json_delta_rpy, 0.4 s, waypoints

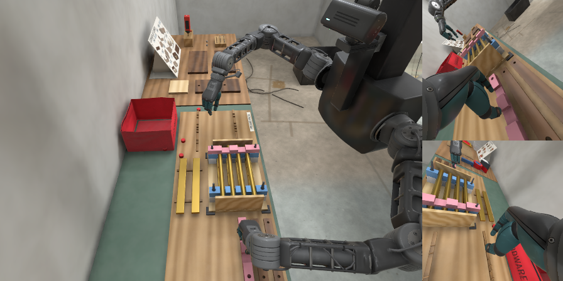R 516 -285 969, 1 0 -100, 77 64 0, 12, tips 15 28 124, 15 66 126, 7 44 74, -10 40 66. L 572 285 849, 16 -5 -99, 25 97 -1, 26, tips 14 -18 124, 15 -75 125, 7 -43 74, -10 -40 66. Base. Camera 780 605 1698, -19 -68 -70, -96 29 -1

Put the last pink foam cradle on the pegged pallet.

{"right": {"position": {"x": -0.1, "y": -0.1, "z": 0.0}, "thumb": {"thumb_x": 0.2, "thumb_y": -0.2, "thumb_z": 0.0}, "index": {"index_x": -0.2, "index_y": -0.2, "index_z": 0.0}, "middle": {"middle_x": -0.1, "middle_y": -0.3, "middle_z": -0.2}, "ring": {"ring_x": 0.1, "ring_y": -0.3, "ring_z": 0.0}}, "left": {"position": {"x": 0.6, "y": -0.1, "z": -33.3}, "rotation": {"roll": 0.0, "pitch": 0.0, "yaw": -0.5}, "thumb": {"thumb_x": 0.2, "thumb_y": -0.1, "thumb_z": 0.0}, "index": {"index_x": 0.0, "index_y": -0.1, "index_z": 0.0}, "middle": {"middle_x": 0.0, "middle_y": 0.0, "middle_z": 0.1}, "ring": {"ring_x": 0.0, "ring_y": 0.0, "ring_z": 0.1}}}
